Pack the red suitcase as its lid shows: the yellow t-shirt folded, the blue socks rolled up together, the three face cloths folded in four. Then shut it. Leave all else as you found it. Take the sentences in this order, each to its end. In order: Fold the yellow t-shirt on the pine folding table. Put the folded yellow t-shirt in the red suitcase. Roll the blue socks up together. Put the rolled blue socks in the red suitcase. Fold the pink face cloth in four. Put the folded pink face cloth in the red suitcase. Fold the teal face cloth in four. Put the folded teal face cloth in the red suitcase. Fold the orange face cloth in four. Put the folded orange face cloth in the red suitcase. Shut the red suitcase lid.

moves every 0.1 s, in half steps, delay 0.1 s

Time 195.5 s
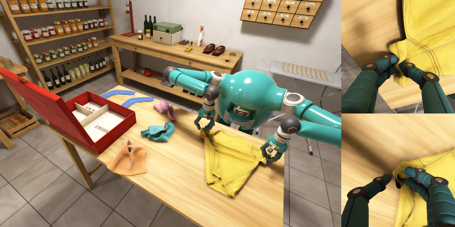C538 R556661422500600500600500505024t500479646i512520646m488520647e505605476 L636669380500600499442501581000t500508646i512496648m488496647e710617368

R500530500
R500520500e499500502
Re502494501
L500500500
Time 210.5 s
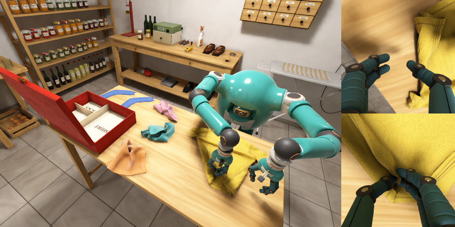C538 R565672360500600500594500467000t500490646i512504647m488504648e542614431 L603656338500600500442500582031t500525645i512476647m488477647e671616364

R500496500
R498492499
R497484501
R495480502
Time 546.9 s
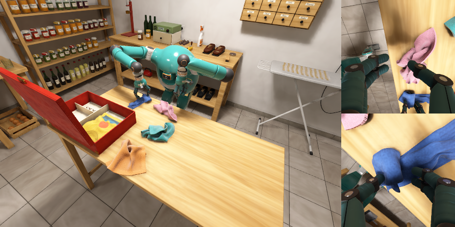C538 R455668510512599506408513462050t500466645i512533647m488533647e399604562 L523641480500600500436500423035t500527645i512475647m488474647e593606489

hold
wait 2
R497498496
R492494494500498500500
R490494493500496500500
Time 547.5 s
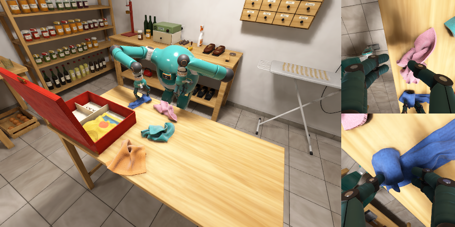C538 R455668509512599506408513462050t500466645i512533647m488533647e399604562 L523641480500600500436500423035t500527645i512475647m488474647e593606490

R489494495
R491496496499498497500
R492496494499496497500
R490498493500496500500
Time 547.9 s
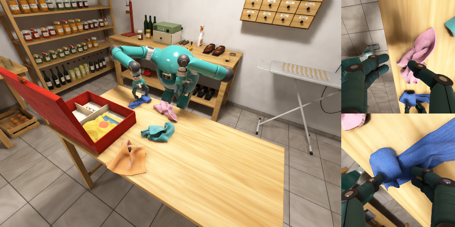C538 R453667508513599506409514460050t500466645i512533647m488533647e399604563 L523641480500600500436500423035t500527645i512475647m488474647e593606490

R492498494
R492500494500498500500
R490498493500496500500
R490498493
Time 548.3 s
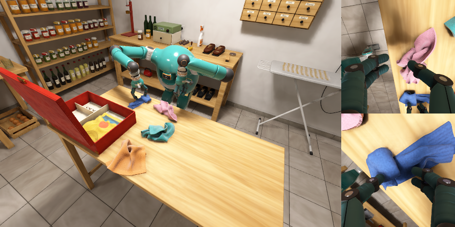C538 R451667507513599506410514458050t500466645i512533647m488533647e399604563 L523641480500600500436500423035t500527645i512475647m488474647e593606489

R490498493500498500500
R489500495500498500500
R489500495500496500500
R490500493
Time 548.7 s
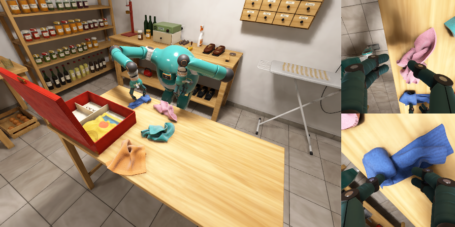C538 R448666506513599507411514456050t500466645i512533647m488533647e399605563 L523641480500600500436500423035t500527645i512475647m488474647e593606489

R492500494500498500500
R495500496
hold
hold
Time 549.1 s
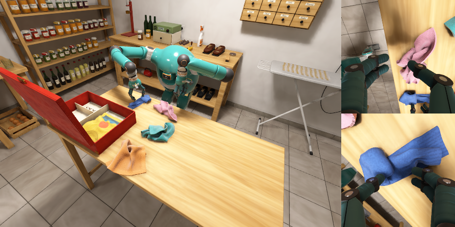C538 R447666504513599507412514455050t500466645i512533647m488533647e399605563 L523641480500600500436500423035t500527645i512475647m488474647e593606489

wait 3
R500502500499496502500
R503506499496492503500
R504510497496488505500
R504510495497488505500e507496494
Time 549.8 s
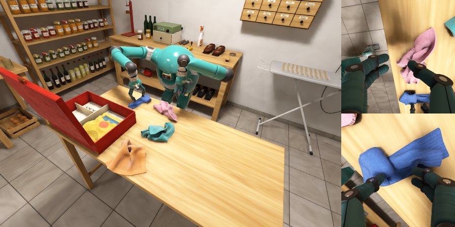C538 R447667504511599506414512451050t500466645i512533647m488533647e399605563 L523641480500600500436500423035t500527645i512475647m488474647e593606490

R506510496497488505500e507496494
R506510496496488505500e507496494
R505514498497488505500e504504495
R504510497497488505500e504502495
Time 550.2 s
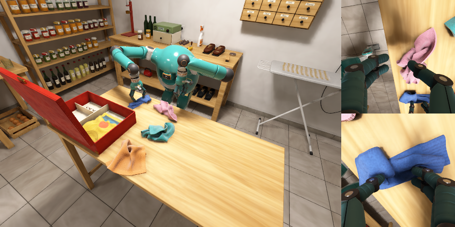C538 R448670503507600504418508443050t500466645i512533647m488533647e400605561 L523641480500600500436500423035t500527645i512475647m488474647e593606490

R504508497496488503500
hold
R502504501499498502500
hold
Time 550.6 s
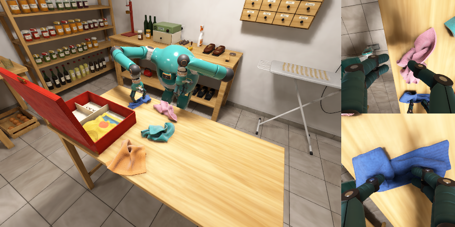C538 R449671503504600503422505438050t500466645i512533647m488533647e401605560 L523641480500600500436500423035t500527645i512475647m488474647e593606490

R500500500
hold
hold
R496500494
R494500489
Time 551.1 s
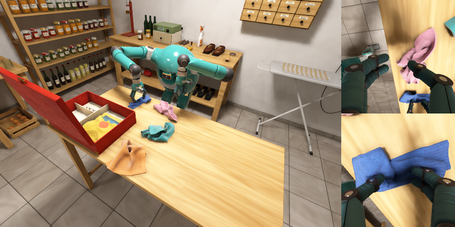C538 R449671503504600503422505438050t500466645i512533647m488533647e401605560 L523641480500600500436500423035t500527645i512475647m488474647e593606490

R493500486
R492500485
R490500484501500498500
R491500482
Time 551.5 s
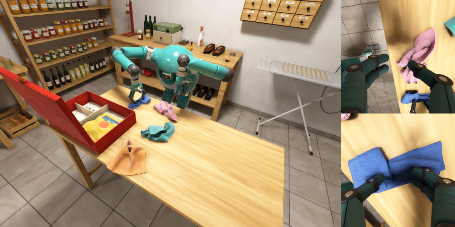C538 R447671500504600503422505438050t500466645i512533647m488533647e402606559 L523641480500600500436500423035t500527645i512475647m488474647e593606490

R491500482
R490500484
R492502488
R495502491
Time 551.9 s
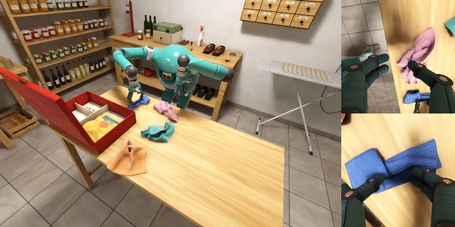C538 R445671496505600503422506438050t500466645i512533647m488533647e403607558 L523641480500600500436500423035t500527645i512475647m488474647e593606490

R498500495
hold
hold
R500486500t500498500i500502500m500502500
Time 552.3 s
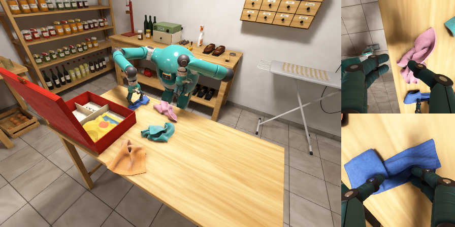C538 R444671495505600503422506438050t500466645i512533647m488533647e404607557 L523641480500600500436500423035t500527645i512475647m488474647e593606490

R500474500500498500500t500490500i500510500m500510500
R503464499t500482500i500518500m500518500
R505464498503496499500t500478500i500522500m500522500
R508474497500494500500
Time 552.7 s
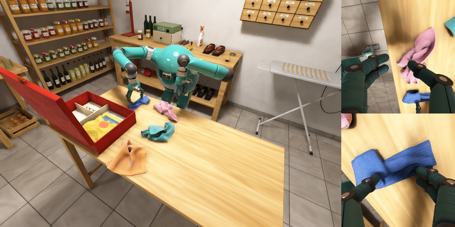C538 R445665495505600503422506437076t500453646i512546647m488546647e404605558 L523641480500600500436500423035t500527645i512475647m488474647e593606490

R510488498499494502500
R514498502496492505500
R521500507495490506500
R530502512495490506500e506486501
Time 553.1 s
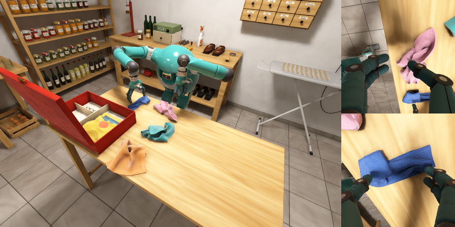C538 R447663495502600502426503433099t500441646i512557647m488557647e406603557 L523641480500600500436500423035t500527645i512475647m488474647e593606490

R535502514495492506500
R532504513495494506500
R524502509496494505500
R513502506
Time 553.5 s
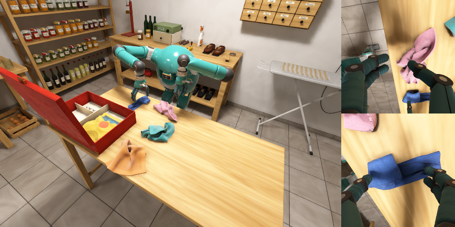C538 R454663498498600498430497429099t500441645i512557647m488558647e407601556 L523641480500600500436500423035t500527645i512475647m488474647e593606490

hold
hold
hold
R506504507500498500500
R514508518499496502500
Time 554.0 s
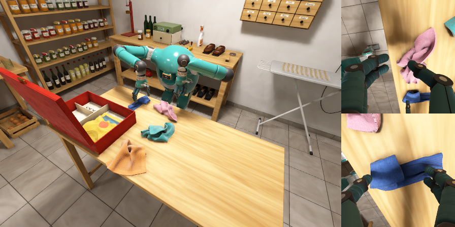C538 R455663498497600498431496428099t500441645i512557647m488558647e408601556 L523641480500600500436500423035t500527645i512475647m488474647e593606490

R519514522497494501500
R520520523496494503500
R518524519496494503500
R516526514497494501500
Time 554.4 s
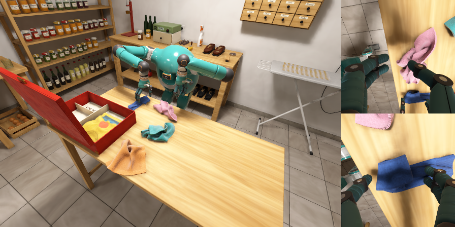C538 R459667503496600495434494425100t500441645i512557647m488558647e407601556 L523641480500600500436500423035t500527645i512475647m488474647e593606490

R509524509499496502500
R506520505
hold
R500504500
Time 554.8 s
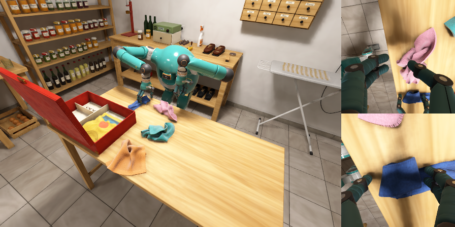C538 R461672505495600495436493423100t500441645i512557647m488558647e407603555 L523641480500600500436500423035t500527645i512475647m488474647e593606490

hold
hold
R503500508497504501500t500507500i500497500m500496500
R507500514497506501500t500514500i500489500m500489500
R509498518497508501500m500488500
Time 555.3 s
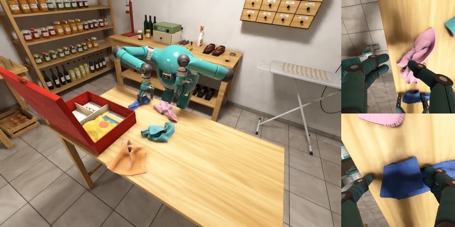C538 R461672506495600494435492425094t500445646i512556647m488555647e407603556 L523641480500600500436500423035t500527645i512475647m488474647e593606490

R509500518499508502500i500489500m500488500e500486504
R508500515499508502500t500503500i500489500m500488500
R508500512499508502500t500503500i500490500m500495500
R509500513497508501500t500505500i500495500m500495500
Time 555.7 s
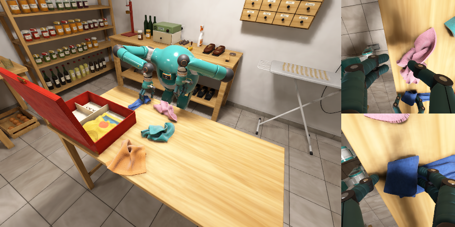C538 R463672509493599493430490429068t500455646i512540647m488540647e407601556 L523641480500600500436500423035t500527645i512475647m488474647e593606489

R508500511497508501500t500502500i500500499m500499500
R508498511498508504500t500502500i500495499m500493499
R508498511498508504500t500503500i500498500m500498500
R507500508499510502500t500505500i500497500m500497500
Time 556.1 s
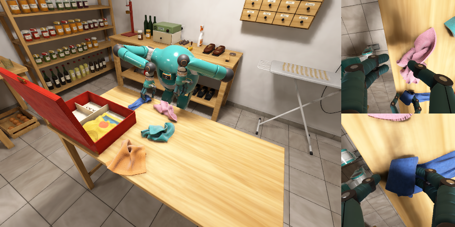C538 R465671512491599491426487434060t500458646i512536646m488536646e409600556 L523641480500600500436500423035t500527645i512475647m488474647e593606490

R507500508499510502500t500512498i500492499m500493499
R507500508498508504500t500502500i500501500m500501500
R507500508496506503500
R506500507497508501500
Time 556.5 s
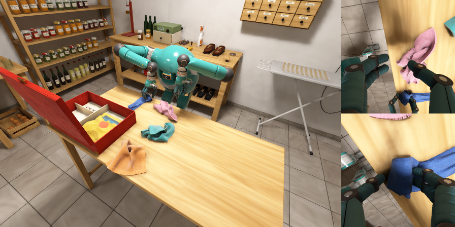C538 R466671513488599491423485438052t500465645i512534646m488534646e410599555 L523641480500600500436500423035t500527645i512475647m488474647e593606490

R506500505499508502500
R506500505498508504500
R505500503498508504500
R504500502
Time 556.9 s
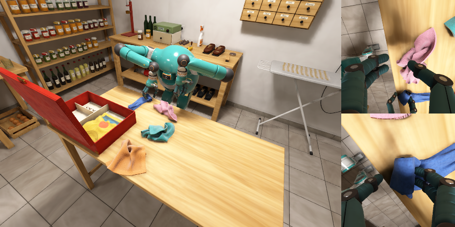C538 R468671514486599490419483443057t500462646i512537646m488537646e411598555 L523641480500600500436500423035t500527645i512475647m488474647e593606490

hold
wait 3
Rt500501500i500499500m500499500
R503500504499504502500t500509500i500491500m500491500
R506500505498506504500t500512500i500488500m500488500
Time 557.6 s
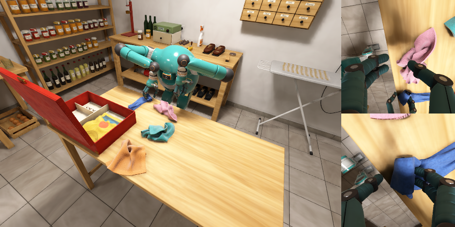C538 R468671515485598490418482445053t500465646i512535647m488535647e412598554 L523641480500600500436500423035t500527645i512475647m488474647e593606489

R508500506498506504500t500512500i500488500m500488500
R506500505498508504500t500511500i500488500m500488500
R506500505496508503500t500503499i500498499m500498499
R507500503496506503500t500510497i500493498m500493498
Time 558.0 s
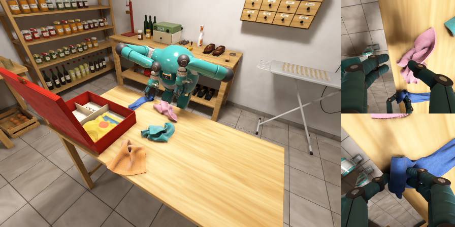C538 R469671516482598489416479449027t500478646i512522647m488522647e414597553 L523641480500600500436500423035t500527645i512475647m488474647e593606489

R507500503497506505500t500516494i500488496m500488496
R506500505497508505500t500517494i500487496m500487496
R506500505497506505500i500490498m500490498
R506500505497506505500t500505499i500495499m500494499
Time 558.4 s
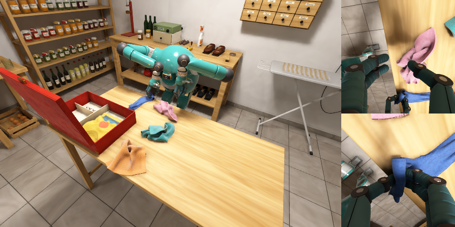C538 R471671517478597488415475454005t500491641i512512643m488513644e417596552 L523641480500600500436500423035t500527645i512475647m488474647e593606490

R507502503497504505500t500502501i500498501m500496500
R505502503497504505500t500500501i500500501m500498500
R505500504497504507500t500499501i500500501m500499500
R505500504497506507500t500499501m500499500
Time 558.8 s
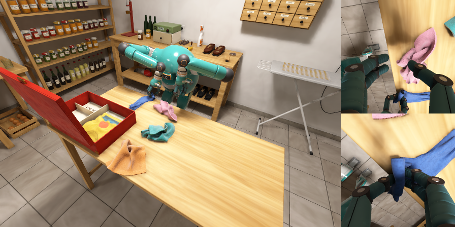C538 R472671517474596487414471458007t500489643i512513645m488514645e420595550 L523641480500600500436500423035t500527645i512475647m488474647e593606490

R505502503497506505500t500498501i500501500m500500501
R504502500497504505500i500501501
R502500501498502504500t500499501
Rt500499501i500501501
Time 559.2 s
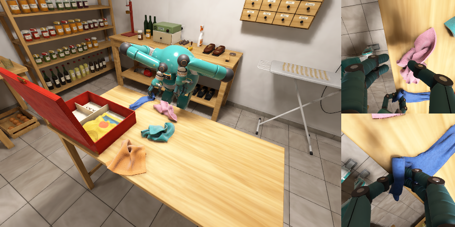C538 R473672518469594486414466461010t500487644i512514646m488515646e423594549 L523641480500600500436500423035t500527645i512475647m488474647e593606490

R500500500
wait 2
R498500499501500498500t500502500i500498500
R498500499503502495500t500507497i500495498m500495498
R496498498503502493500t500513494i500490496m500490496
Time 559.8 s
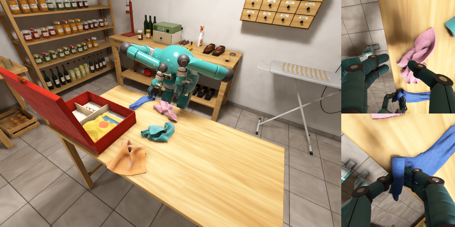C538 R473671518471595487413468462009t500488645i512513646m488514646e423594549 L523641480500600500436500423035t500527645i512475647m488474647e593606489

R496498498503502495500t500515493i500488495m500487495
hold
hold
hold
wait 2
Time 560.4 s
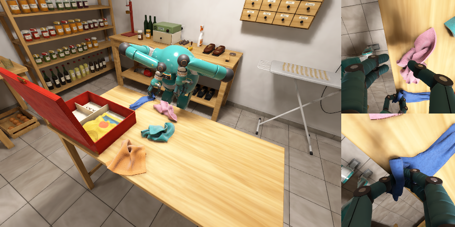C538 R472671518473595488412470462003t500491643i512510645m488512645e421595550 L523641480500600500436500423035t500527645i512475647m488474647e593606490

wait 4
R500498500502500496500
R498496499503500493500
R496496498504502491500
R496494498504502491500
R498494499504500491500
